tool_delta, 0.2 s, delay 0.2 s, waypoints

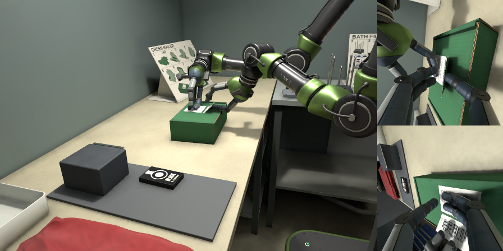R -1 297 953, -19 78 -60, 22 63 74, 7, tips 0 -12 146, 12 11 146, -12 12 146. L 72 288 949, -77 49 42, 48 87 -13, 14, tips 0 17 145, 12 -14 147, -12 -14 147. Base. Camera 393, -2 37 93, 100 4 0

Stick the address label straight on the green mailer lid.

R477515497501499500505t500499500i500505502m500505502 L500501499500500500499t500500500i500500500m500501499 B500500500
